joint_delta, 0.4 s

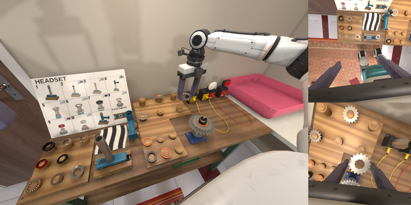R joints 122 63 -116 91 103 -92 27, 469 -400 150, 1 -1 -100, -3 -100 1, 77. L joints 153 36 -104 101 -36 105 -114, 304 154 384, 0 0 -100, 0 -100 0, 128. Torso joints 307. Base. Camera 146 -39 474, 68 -35 -64, -46 -89 0

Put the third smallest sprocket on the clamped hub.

R568637542717506408600492 B500500500
